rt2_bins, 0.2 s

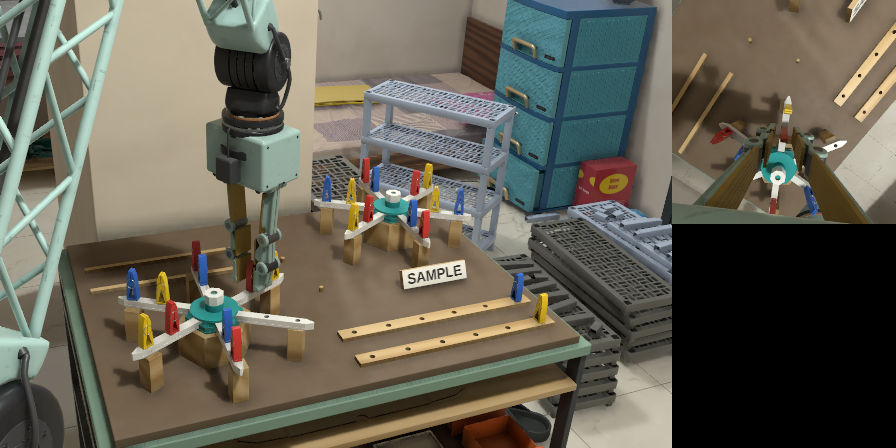R 498 -412 892, 0 0 -100, -88 -47 0, 32. Base. Camera -568 -77 1538, 82 -36 -45, -39 -92 5

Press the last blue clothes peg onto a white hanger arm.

0 128 127 142 128 128 128 208 128 128 128
